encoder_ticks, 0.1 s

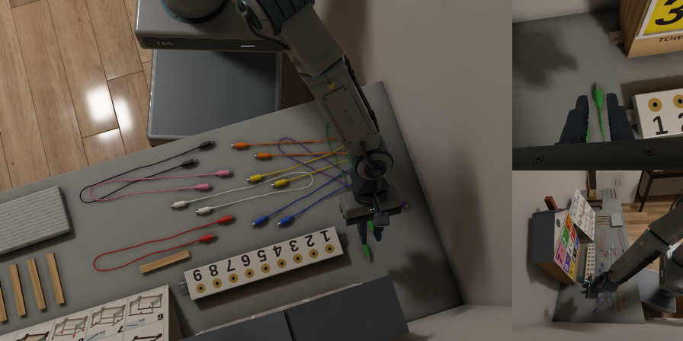R joints -37 43 6 96 -69 20 87, 597 391 88, 56 15 -81, 26 -97 1, 20. Torso joints 488. Camera 726 166 1309, -21 -1 -98, -3 100 -1
1632,2542,2118,3139,1266,2274,3032,20,488

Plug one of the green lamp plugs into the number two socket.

1611,2580,2076,3127,1221,2225,3078,20,488
